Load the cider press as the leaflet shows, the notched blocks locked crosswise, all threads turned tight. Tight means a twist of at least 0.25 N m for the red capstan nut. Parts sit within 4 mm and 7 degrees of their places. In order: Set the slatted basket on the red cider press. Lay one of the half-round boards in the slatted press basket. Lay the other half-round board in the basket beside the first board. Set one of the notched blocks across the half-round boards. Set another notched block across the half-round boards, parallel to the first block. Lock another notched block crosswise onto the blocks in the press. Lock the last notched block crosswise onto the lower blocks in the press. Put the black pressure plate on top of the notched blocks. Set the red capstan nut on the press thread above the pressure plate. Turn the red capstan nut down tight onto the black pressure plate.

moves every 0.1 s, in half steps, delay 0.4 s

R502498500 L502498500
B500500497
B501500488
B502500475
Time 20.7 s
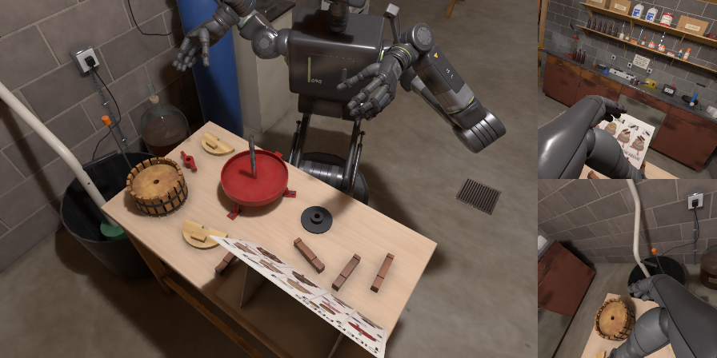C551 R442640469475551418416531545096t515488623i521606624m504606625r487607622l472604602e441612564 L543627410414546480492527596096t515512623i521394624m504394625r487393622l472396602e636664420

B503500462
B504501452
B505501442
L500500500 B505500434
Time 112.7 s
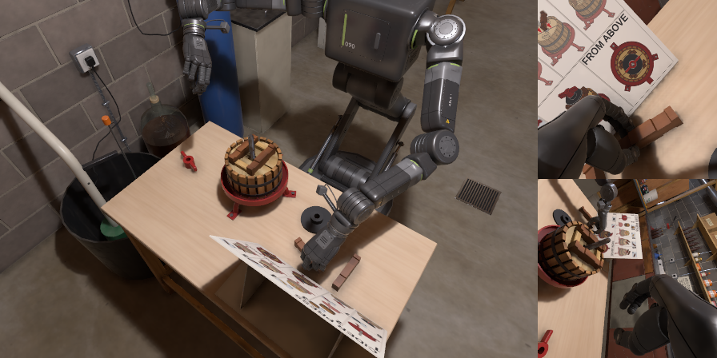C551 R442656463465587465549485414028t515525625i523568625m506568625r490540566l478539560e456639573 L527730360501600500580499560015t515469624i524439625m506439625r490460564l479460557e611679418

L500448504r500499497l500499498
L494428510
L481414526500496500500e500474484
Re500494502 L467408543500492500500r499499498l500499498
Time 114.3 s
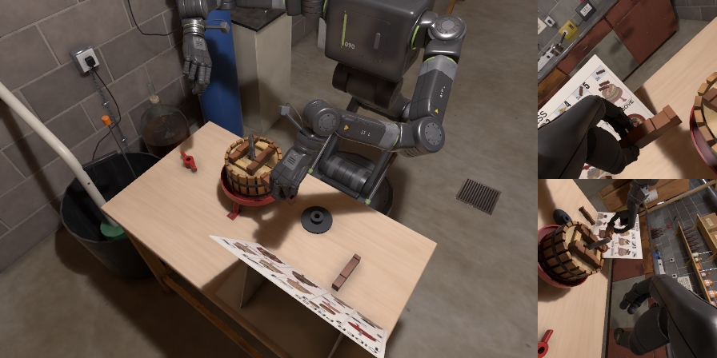C551 R442656463465587465549485414028t515525625i523568625m506568625r490540566l478539560e456638573 L505681388500600500570500571015t515469624i523439625m505440625r490457556l478459551e594664415

L450520567500492502500
L467518547
L483508524500498502500
L494504510
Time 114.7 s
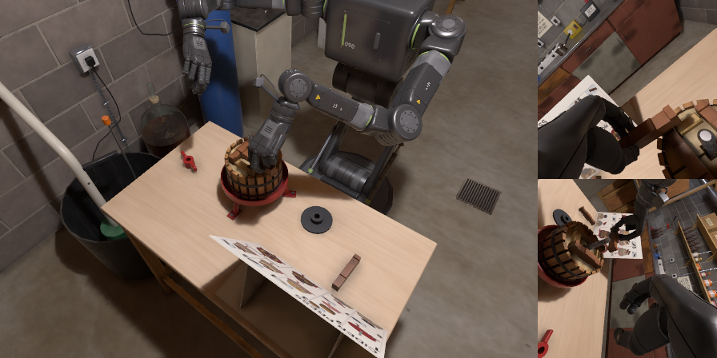C551 R442656463465587465549485414028t515525625i523568625m506568625r490540566l478539560e456638573 L491674404500600500565500576015t515469624i523439625m505440625r490457556l478459551e580659421

hold
hold
hold
L504500502498502500500
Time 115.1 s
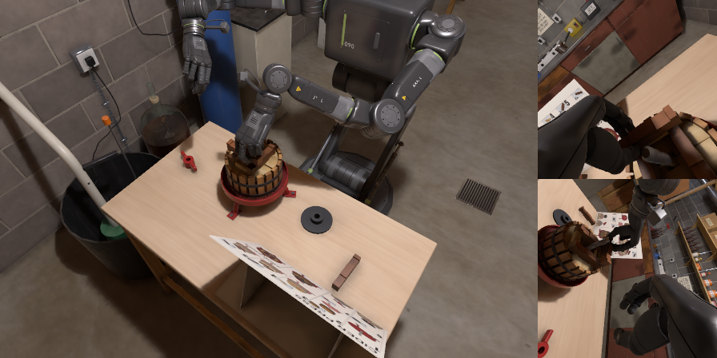C551 R442656463465587465549485414028t515525625i523568625m506568625r490540566l478539560e456638573 L483678415499600499562501578015t515469624i523439625m505440625r490457556l478459551e572660428

L506504504498504500500
L506508502
L504510500
L502510500
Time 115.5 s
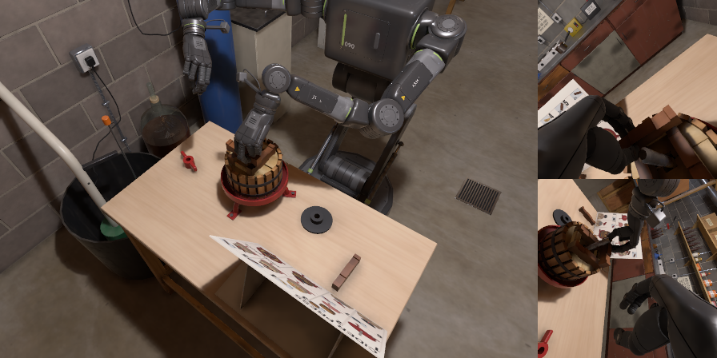C551 R442656463465587465549485414028t515525625i523568625m506568625r490540566l478539560e456638573 L483678415499600499562501579015t515469624i523439625m505440625r490457556l478459551e572660428

L502510500
L504508500
L504504500
hold
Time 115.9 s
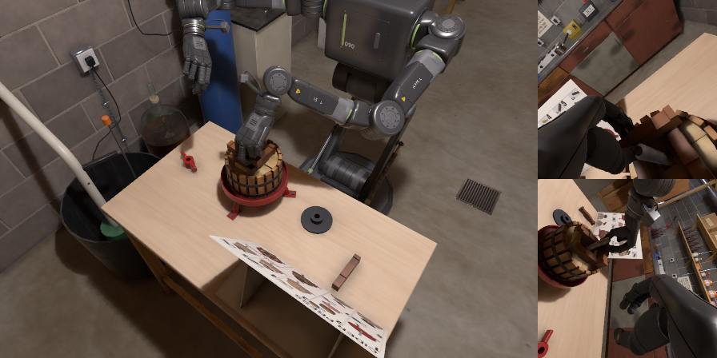C551 R442656463465587465549485414028t515525625i523568625m506568625r490540566l478539560e456638573 L483680415499600499563501578015t515469624i523439625m505440625r490457556l478459551e573661428

hold
Lt501484495i499509497m500508496
Lt500494499i500503499m500503499
Lt500501500i500499500m500499500
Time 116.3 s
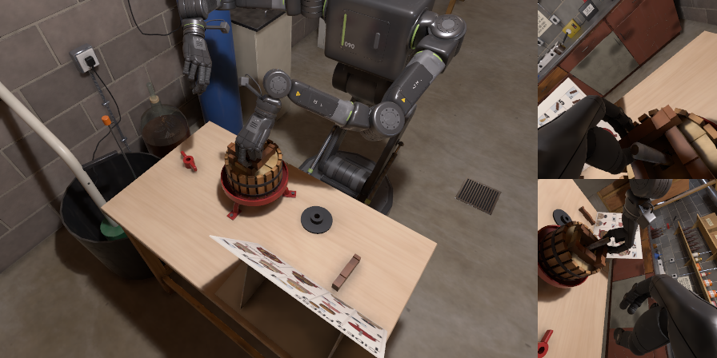C551 R442656463465587465549485414028t515525625i523568625m506568625r490540566l478539560e456638573 L483682415499600499563501578015t515469624i523439625m505440625r490457556l478459551e573662428

Lt500501500i500498500
Lt500501500i500498500m500498500
Lt500502500i500498500m500498500
Lt500505500i500495500m500494500r500501501l500501501
Li500495500r500501502
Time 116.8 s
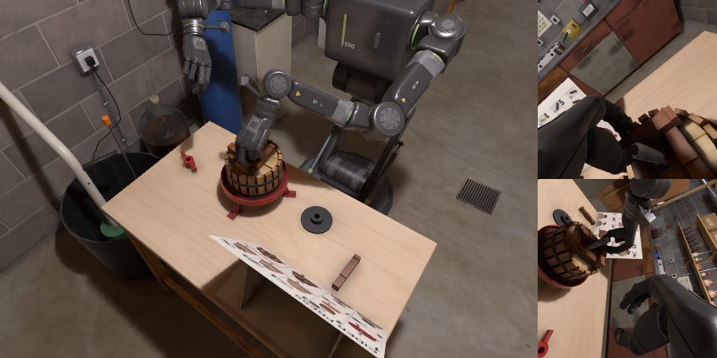C551 R442656463465587465549485414028t515525625i523568625m506568625r490540566l478539560e456638573 L483682415499600499563501578018t515471624i523438625m506438626r490457556l478459551e573662428

Lt500502500r500502506l500501504
Lm501499500r500501504
Lt500499500r500501506l501501506
Lr500501505
Ll501501504
